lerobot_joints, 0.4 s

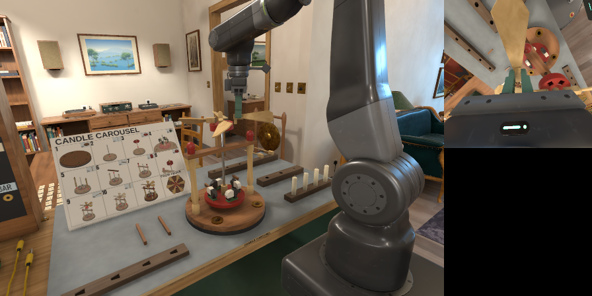R joints -6 20 82 1 77 130, 514 -11 1184, 2 2 -100, -83 56 0, 12. Torso joints 531. Base. Camera -129 443 1319, 82 -49 -31, -53 -85 -4
{"j1.pos": -6.3, "j2.pos": 20.2, "j3.pos": 81.6, "j4.pos": 1.1, "j5.pos": 76.8, "j6.pos": 130.4, "grip.pos": 11, "t1.pos": 531.5, "forward.pos": 0.0, "left.pos": 0.0, "turn_left.pos": 0.0}

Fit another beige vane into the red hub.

{"j1.pos": -16.2, "j2.pos": 11.7, "j3.pos": 86.0, "j4.pos": 0.3, "j5.pos": 80.9, "j6.pos": 162.8, "grip.pos": 0, "t1.pos": 531.4, "forward.pos": 0.1, "left.pos": 0.0, "turn_left.pos": 0.0}
